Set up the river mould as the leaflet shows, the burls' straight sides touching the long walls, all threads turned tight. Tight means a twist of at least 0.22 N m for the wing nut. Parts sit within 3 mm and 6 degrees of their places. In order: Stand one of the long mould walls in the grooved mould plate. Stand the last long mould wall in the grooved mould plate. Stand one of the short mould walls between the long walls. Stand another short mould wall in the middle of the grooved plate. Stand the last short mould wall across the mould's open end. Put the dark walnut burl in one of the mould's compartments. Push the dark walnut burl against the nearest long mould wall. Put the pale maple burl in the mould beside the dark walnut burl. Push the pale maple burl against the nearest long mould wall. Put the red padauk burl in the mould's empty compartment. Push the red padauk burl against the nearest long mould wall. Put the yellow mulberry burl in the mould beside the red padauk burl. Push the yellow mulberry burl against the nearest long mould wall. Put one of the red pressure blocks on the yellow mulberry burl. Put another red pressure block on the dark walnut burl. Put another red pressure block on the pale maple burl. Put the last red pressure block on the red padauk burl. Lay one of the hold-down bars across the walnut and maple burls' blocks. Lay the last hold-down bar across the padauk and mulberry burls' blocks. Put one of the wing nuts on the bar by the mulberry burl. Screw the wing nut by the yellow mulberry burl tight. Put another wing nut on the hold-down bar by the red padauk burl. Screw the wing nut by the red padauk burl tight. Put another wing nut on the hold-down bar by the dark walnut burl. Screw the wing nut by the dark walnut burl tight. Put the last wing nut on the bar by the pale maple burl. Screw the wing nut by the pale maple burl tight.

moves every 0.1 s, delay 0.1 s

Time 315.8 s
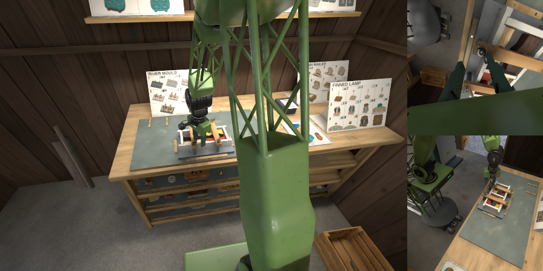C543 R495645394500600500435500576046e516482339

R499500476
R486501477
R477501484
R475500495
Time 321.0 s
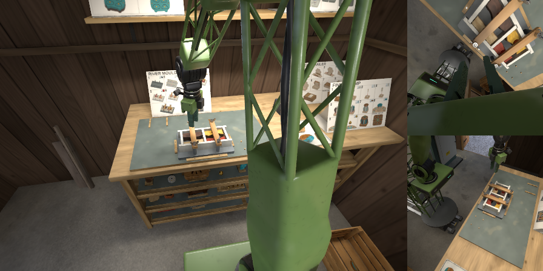C543 R488616395500600500535500594033e521473318

hold
hold
hold
hold
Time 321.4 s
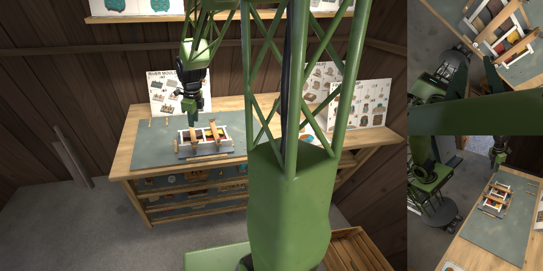C543 R488616395500600500535500594033e521473318

hold
hold
hold
hold
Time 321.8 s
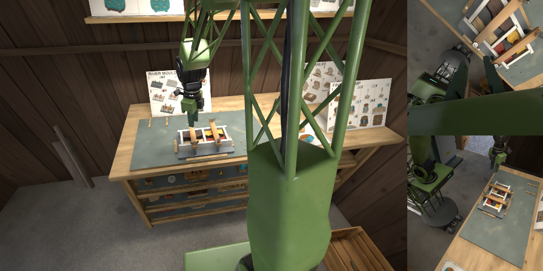C543 R488616395500600500535500594033e521473318

done
